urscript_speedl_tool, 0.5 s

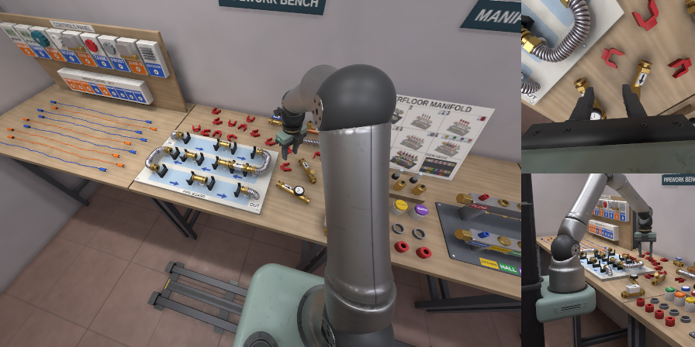R 116 578 521, 6 100 -4, 80 -2 60, 43. Base. Camera 709, 0 81 59, 100 0 0

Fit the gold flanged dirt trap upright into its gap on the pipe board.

speedl(in_tool([-0.093, 0.137, 0.070, 0.06, 0.13, 0.62]), a=5)
rq_move(155)
set_base([0.000, 0.000, 0.000])
